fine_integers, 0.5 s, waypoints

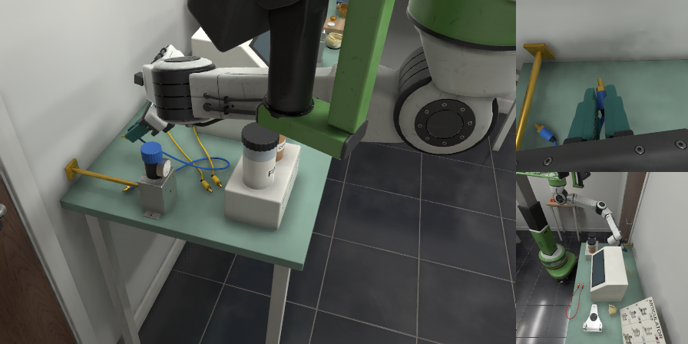R 1010 -69 943, 63 34 -70, 47 -88 0, 13. Base. Camera 267 530 1644, 39 -64 -67, -83 -56 4
101006,-6869,94338,-26510,-6617,-11213,1271,0,0,0

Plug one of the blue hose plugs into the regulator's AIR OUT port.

101004,-6866,94344,-26513,-6621,-11215,48,3,-10,1
